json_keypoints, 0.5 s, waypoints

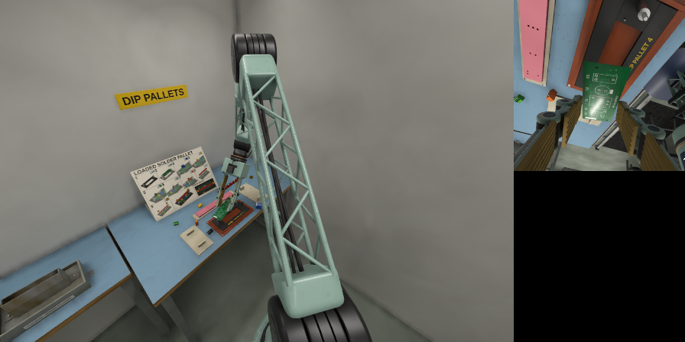R 626 -266 117, -13 58 -80, -97 -24 -2, 58. Base. Camera 38 144 803, 55 -62 -56, -75 -66 0
{"arm": {"points": [640.7, -336.3, 213.1, 663.3, -256.8, 117.9, 588.1, -275.6, 115.9]}, "base": [0.0, 0.0, 0.000]}

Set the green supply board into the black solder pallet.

{"arm": {"points": [622.8, -383.4, 146.2, 659.6, -302.8, 56.8, 583.5, -303.5, 57.2]}, "base": [0.1, 0.0, 0.000]}
